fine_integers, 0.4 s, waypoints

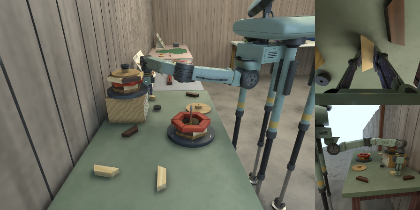R 697 -368 27, 0 0 -100, -48 -88 0, 29. Base. Camera 965 868 531, -23 -88 -42, -96 27 -4
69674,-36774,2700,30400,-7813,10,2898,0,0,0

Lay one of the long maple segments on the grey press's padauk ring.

67650,-32796,7190,30918,-5456,33,2106,8,-1,-1
